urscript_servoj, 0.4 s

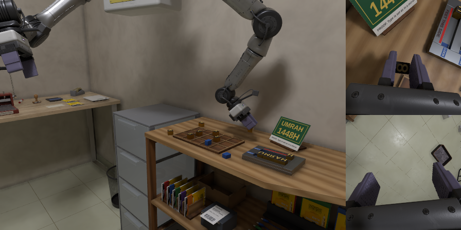R joints 46 21 -59 90 -120 82 -80, 517 -32 1203, 0 35 -94, 72 65 24, 94. L joints -39 48 -59 88 -23 -79 3, -146 466 946, -4 71 -70, 100 6 0, 25. Torso joints 716. Camera 889 738 1260, -81 -53 -26, -55 84 0
servoj([0.7953, 0.3638, -1.0277, 1.5738, -2.0890, 1.4368, -1.3895]) # right
rq_move(0) # right
servoj([-0.6804, 0.8404, -1.0371, 1.5323, -0.3934, -1.3732, 0.0559]) # left
rq_move(187) # left
set_torso([0.716])

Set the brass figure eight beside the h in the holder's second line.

servoj([0.7943, 0.3632, -1.0283, 1.5712, -2.0899, 1.4349, -1.3911]) # right
servoj([-0.5993, 0.9720, -1.0490, 1.5055, -0.3726, -1.2511, -0.0073]) # left
rq_move(255) # left
set_torso([0.717])
